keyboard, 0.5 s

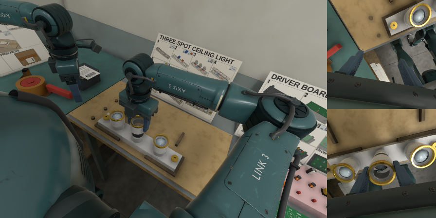R -34 399 327, 0 100 0, 86 0 -50, 53. L -245 341 403, 0 100 0, 39 0 -92, 80. Base. Camera 512, 9 70 71, 99 -13 0

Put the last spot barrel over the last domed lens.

R> f11 x10
